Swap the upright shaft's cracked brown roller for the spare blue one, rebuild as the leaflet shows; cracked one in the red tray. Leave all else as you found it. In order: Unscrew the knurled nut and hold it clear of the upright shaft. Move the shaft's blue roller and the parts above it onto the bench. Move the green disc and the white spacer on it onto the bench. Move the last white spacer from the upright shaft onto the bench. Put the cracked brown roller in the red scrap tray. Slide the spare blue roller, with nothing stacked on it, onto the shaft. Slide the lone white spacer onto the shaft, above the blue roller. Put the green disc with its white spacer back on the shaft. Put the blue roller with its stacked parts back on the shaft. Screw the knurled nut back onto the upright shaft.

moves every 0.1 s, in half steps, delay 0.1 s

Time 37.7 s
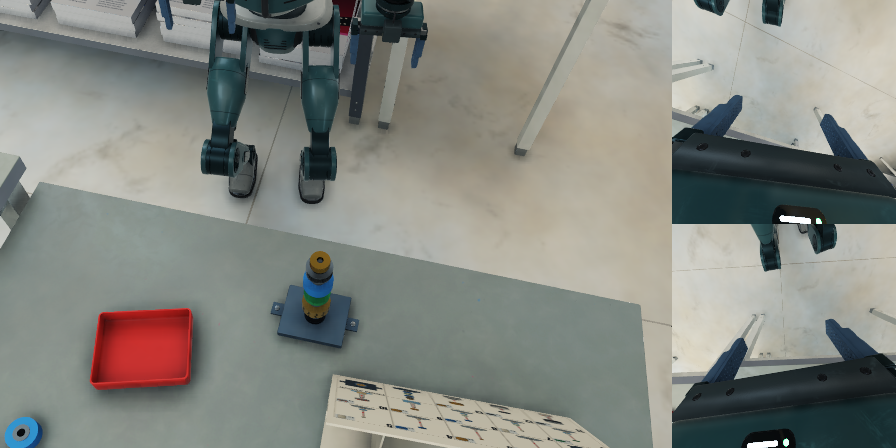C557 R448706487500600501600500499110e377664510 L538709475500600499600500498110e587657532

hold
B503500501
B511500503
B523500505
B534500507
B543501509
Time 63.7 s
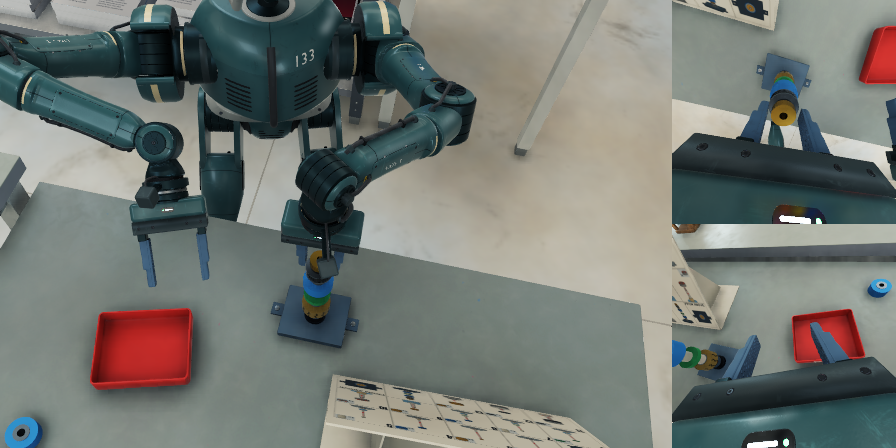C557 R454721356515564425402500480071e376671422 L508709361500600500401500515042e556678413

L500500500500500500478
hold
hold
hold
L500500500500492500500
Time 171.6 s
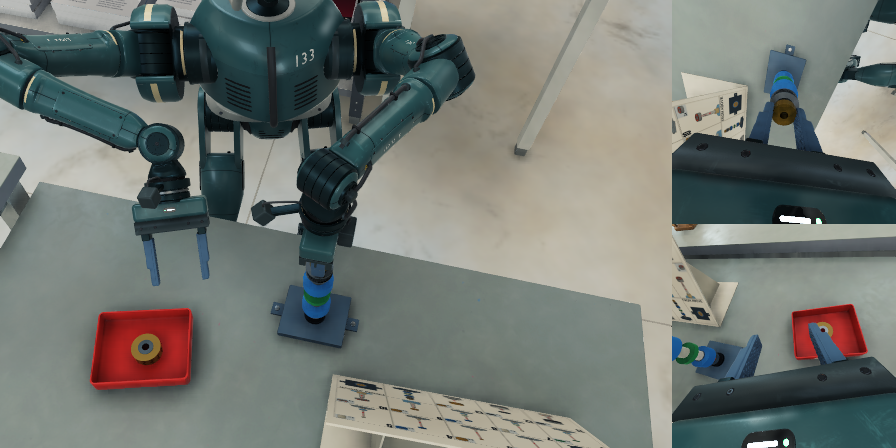C557 R454724358516564425402500480067e376670423 L509708361500600500528500596029e552662421

L500500500502608502500e508514492
L500500502502608502500
L500500502502610500500
L500500502502610500500e504514492
L500500502502610500500
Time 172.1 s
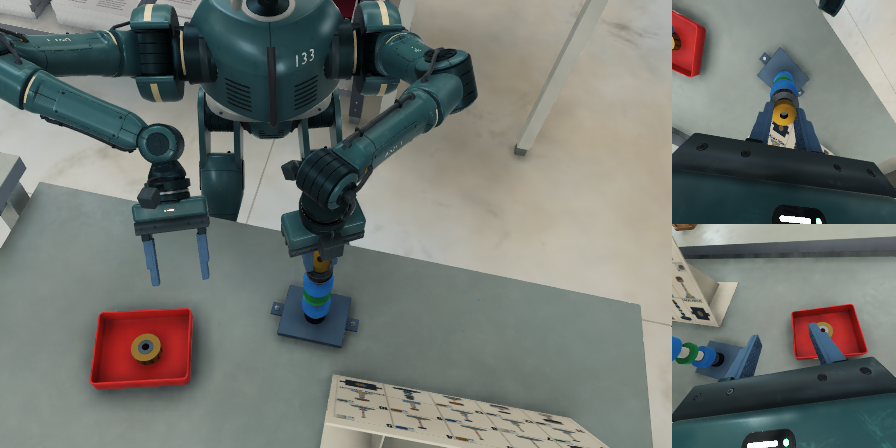C557 R454724358516564425402500480067e376670423 L509709361500600499597500523029e554666419

L500500502502610500500
L500500502502610500500e504512494
L500500502502608500500
L500500502502608500500
L500500502502610500500e500512494
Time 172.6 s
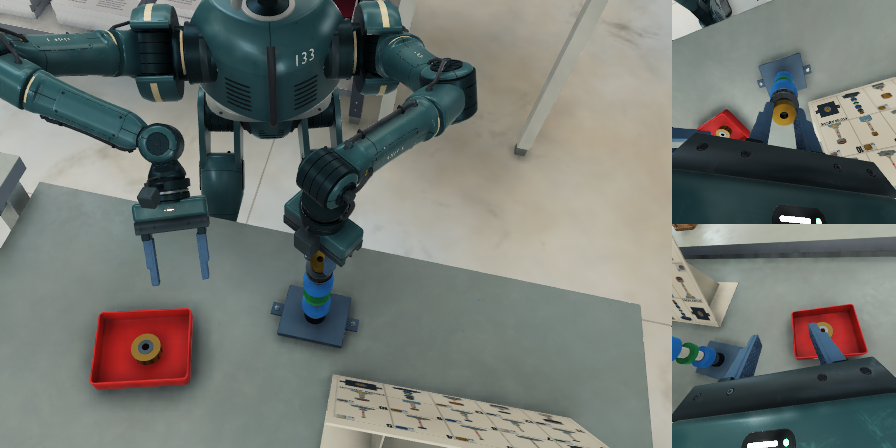C557 R454724358516564425402500480067e376670422 L508709361500600499569499428029e556670417

L502500502502610500500
L502500500502608500500
L502500500502610500500e498510494
L500500500502610500500
L500500500502608500500
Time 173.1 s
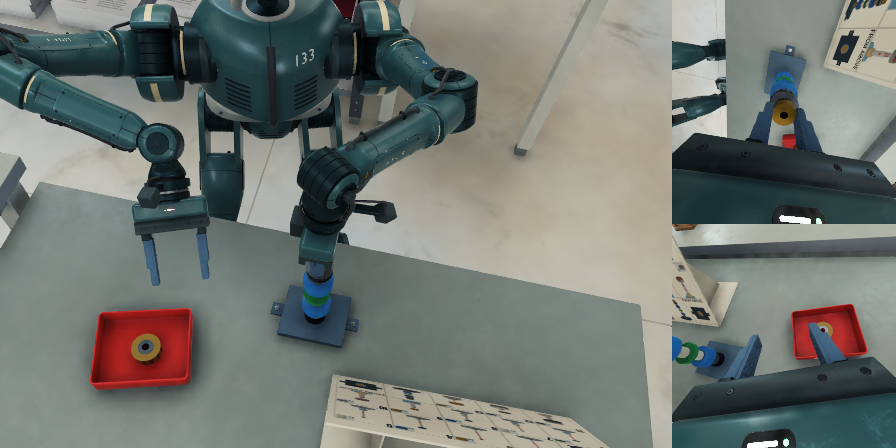C557 R454724358516564425402500480067e376670423 L508709361500600499471499404029e557674415

L502500500502608500500e498508496
L502500500502610500500
L500500500502610500500
L500500500502608500500e496508496
L500500500502602500500
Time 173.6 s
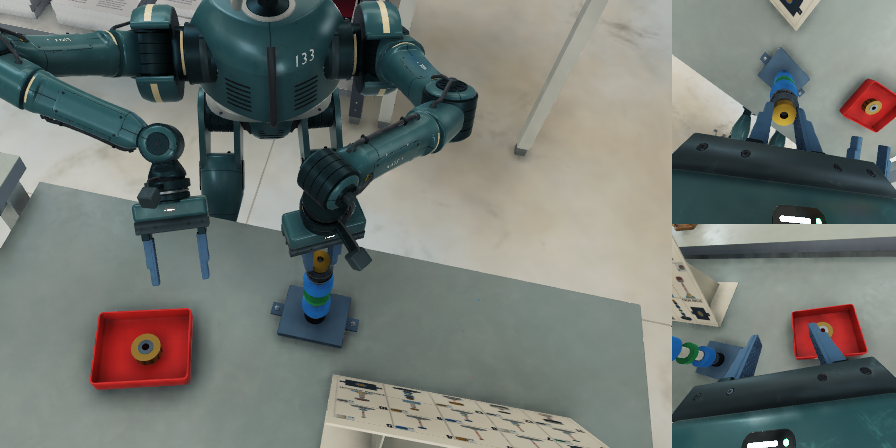C557 R454724358516564425402500480067e376671423 L508709361499600500403499476029e557677414

L500500500500564500500
hold
hold
hold
L500500500500500500513
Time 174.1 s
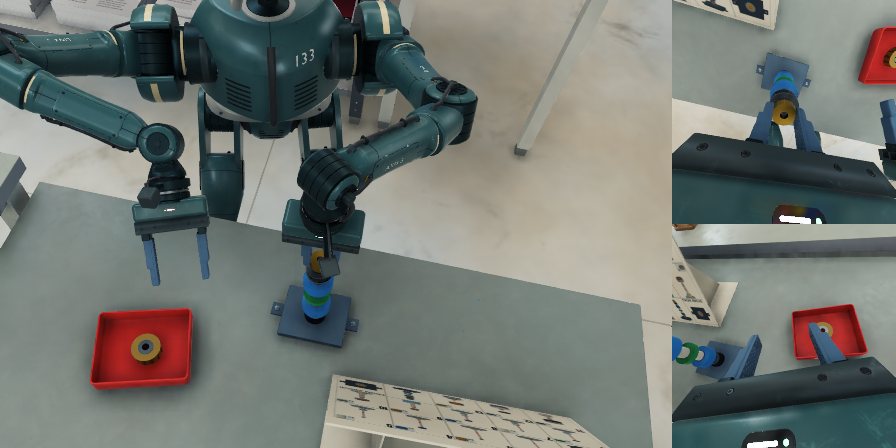C557 R454724358516564425402500480067e376671423 L509709361500600500401500515029e557678413

hold
hold
hold
L500500500500476500500
L500500500500430500500e500490504
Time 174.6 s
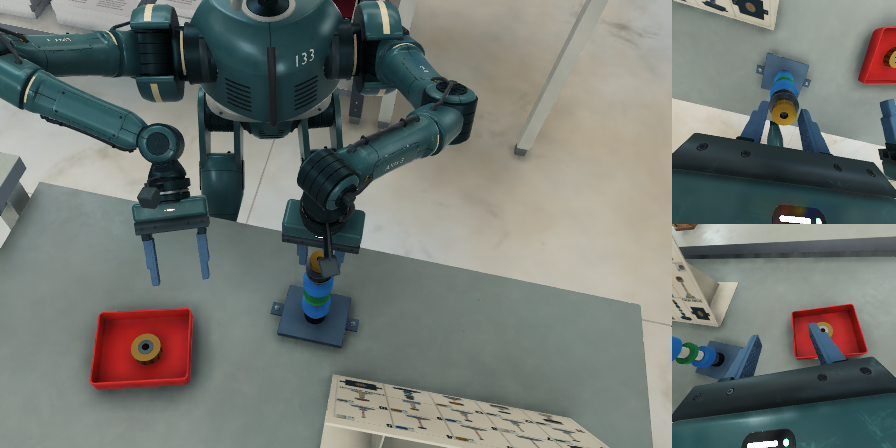C557 R454724358516564425402500480067e376671423 L509709361500600500401500512042e557678413

L500500500500400500500
L500500500500392498500
L500502500500392498500e498488504
L500500500500392500500
L500498500500390500500
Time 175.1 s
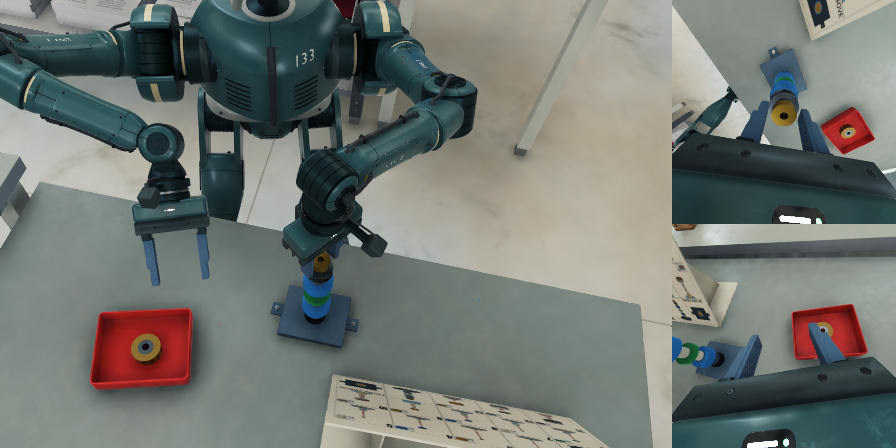C557 R454723358516564425402500480067e376670423 L509709361500600500432500427042e556676414

L500500500500390500500e498488506
L500500500500390500500
L500500500500390498500e498486508
L500500500500392498500
L500500500500392500500
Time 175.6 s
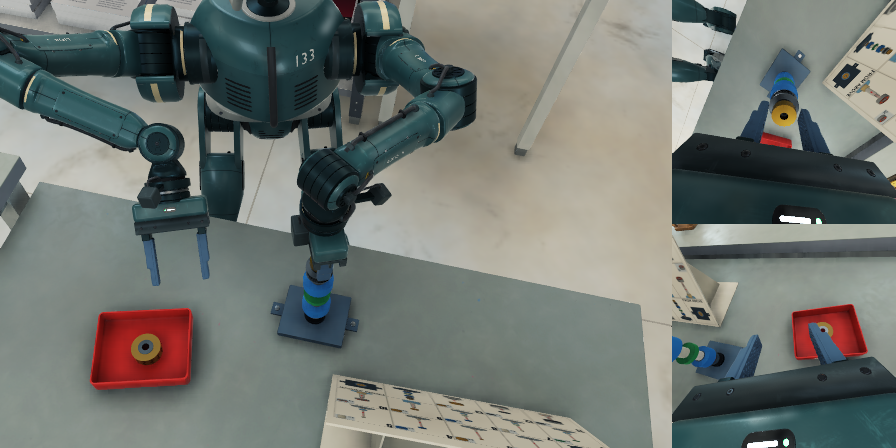C557 R454723358516564425402500480067e376670423 L509709361500600500530500405042e556672416

L500500500500390500500e498486508
L500500500500390500500
L500500500500392500500
L502500500500392498500e494484508
L500498500500390498500
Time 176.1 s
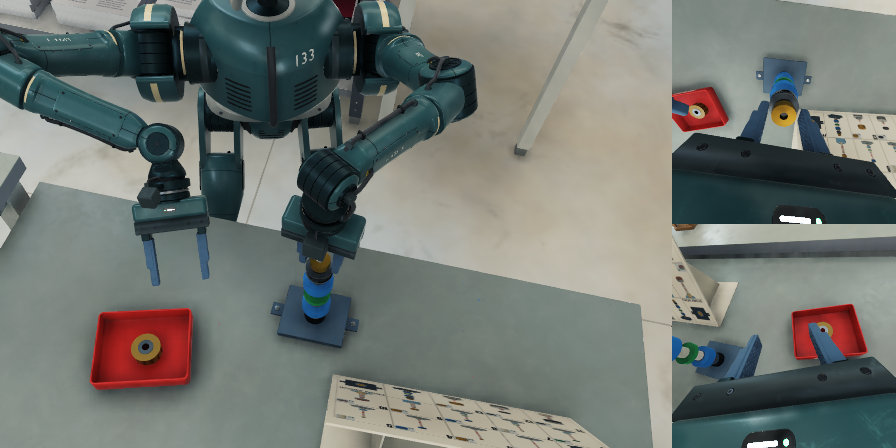C557 R454724358516564425402500480067e376670423 L509709361500600500598500478042e556670417

L498498500500390500500e494484510
L500500500500392500500
L500500500498392498500
L500500500498390498500e492482510
L500500500500390500500
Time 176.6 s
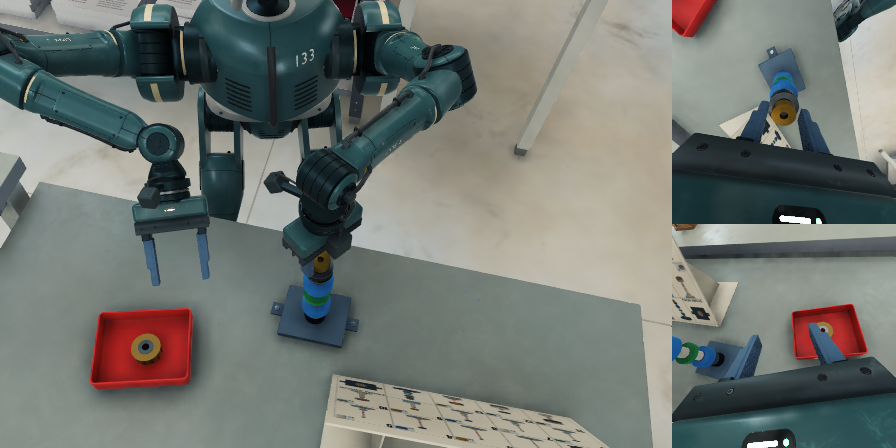C557 R454724358516564425402500480067e376670423 L508709361501600500568500574042e553665419

L500500500500392500500e490484510
L502500500500392500500
L500500500498390500500
L500500500500390498500e486482512
L500500500500416498500
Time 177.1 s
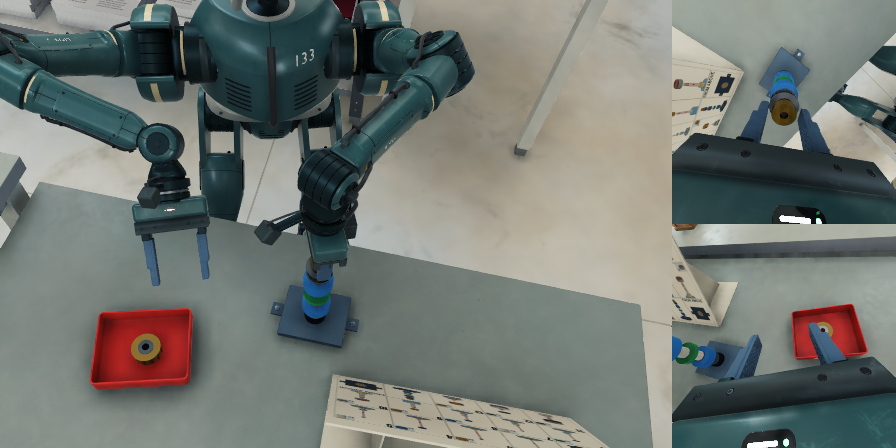C557 R454724358516564425402500480067e376670423 L509709361500600500470500595042e551661422

L500498500498462500500
hold
L500500500500500500500
hold
L500500500500500500478
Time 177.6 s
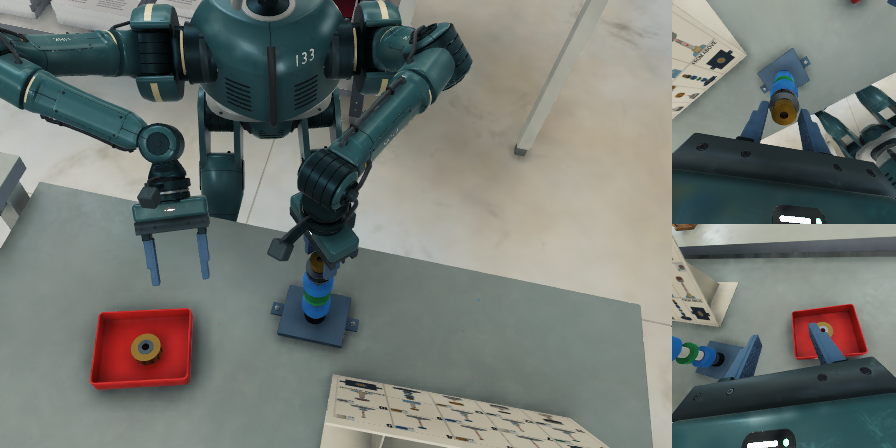C557 R454724358516564425402500480067e376670422 L509709361500600500445500583042e550659423

hold
hold
hold
hold
hold
L500500500500526500500
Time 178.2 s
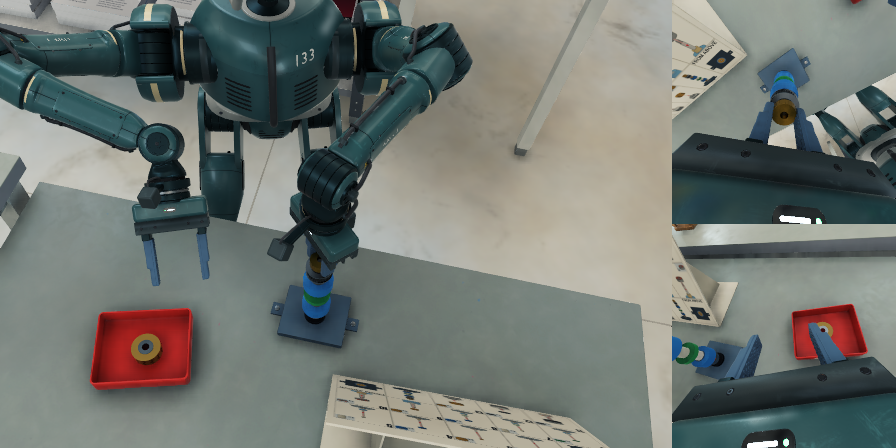C557 R454724358516564425402500480067e376670422 L509709361500600500445500583029e550659423

L500500500502570500500
L500500500502598500500e508516490
L500500500502608502500
L500500500502610502500e508514490
L500500500502608502500
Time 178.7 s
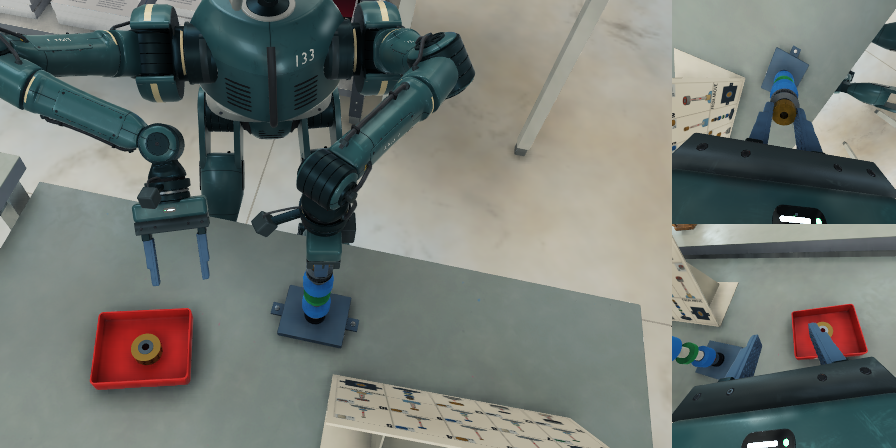C557 R454724358516564425402500480067e376670423 L509709361501600500508500600029e552662421

L500500502502608502500
L500500502502610500500e506516492
L500500502502610500500
L500500502502608500500e504514492
L500500502502608500500
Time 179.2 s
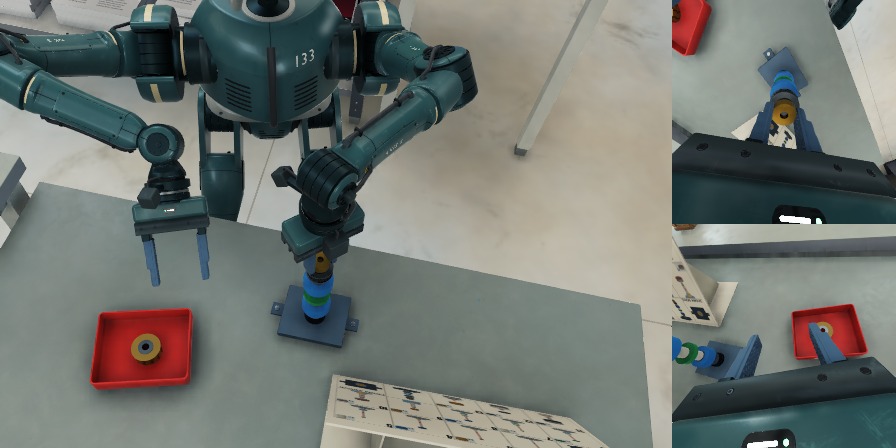C557 R454724358516564425402500480067e376671423 L509709361500600499590500543029e554666419

L500500502502610500500
L500500502502610500500e502512492
L500500502502610500500
L500500502502610500500
L502500502502610500500e500512492
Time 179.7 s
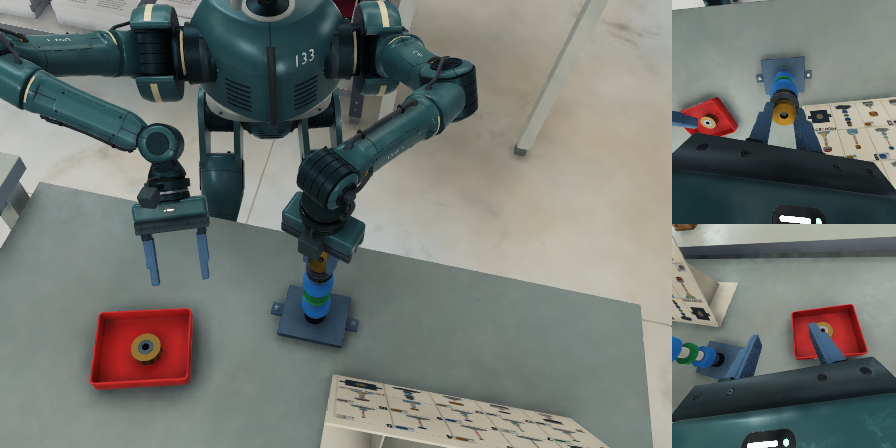C557 R454724358516564425402500480067e376670423 L508709361500600499583500444029e556670417

L502500502502608500500
L502500502502608500500
L502500502502610500500e498510494
L502500500502610500500
L502500500502610500500
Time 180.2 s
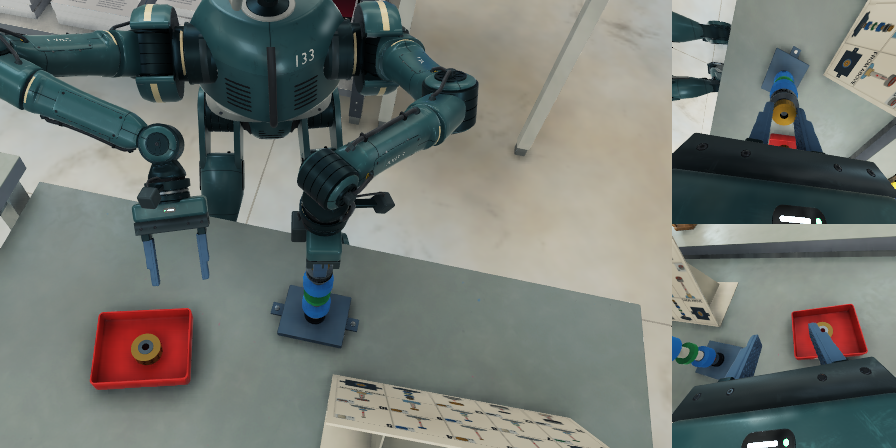C557 R454724358516564425402500480067e376671423 L508709361499600499492499400029e557674415

L502500500502608500500e498508496
L502500500502608500500
L502500500500610500500
L502500500500610500500e498508496
L500500500500608500500
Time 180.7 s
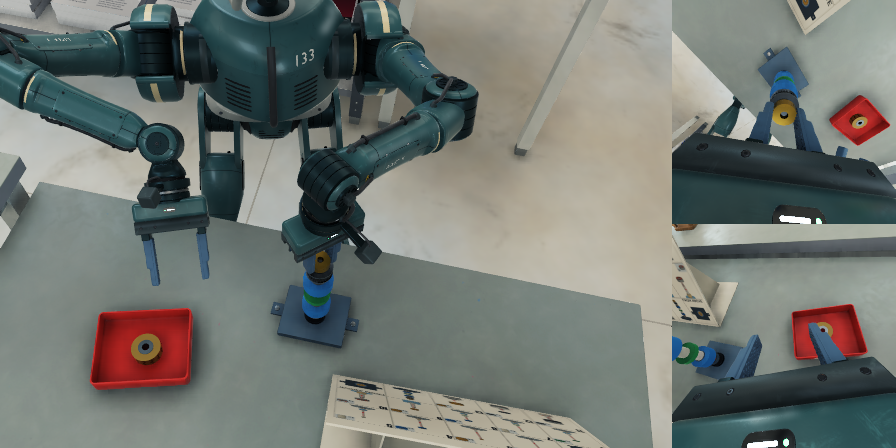C557 R454724358516564425402500480067e376670423 L508709361499600500410499457029e557677414

L500500500500584500500
L500500500500540500500
L500500500500510500500
hold
hold
